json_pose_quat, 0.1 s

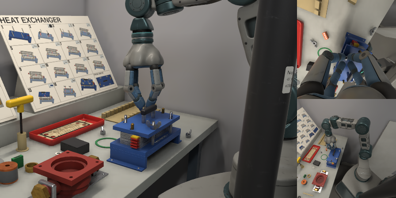R 448 71 117, -17 -2 -98, -97 -16 18, 16, tips 0 -18 158, 17 0 157, 0 17 158, -17 0 157. Base. Camera -356 491 369, 85 -45 -26, -46 -89 5
{"arm": {"position": [0.448, 0.071, 0.117], "rotation": [0.064, 0.760, -0.644, -0.060], "gripper": 0.016, "thumb": [0.000, -0.018, 0.158], "index": [0.017, 0.000, 0.157], "middle": [0.000, 0.017, 0.158], "ring": [-0.017, 0.000, 0.157]}, "base": [0.000, 0.000, 0.000]}

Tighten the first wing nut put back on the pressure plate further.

{"arm": {"position": [0.447, 0.071, 0.108], "rotation": [0.063, 0.759, -0.645, -0.058], "index": [0.017, 0.000, 0.158], "ring": [-0.018, 0.000, 0.158]}}
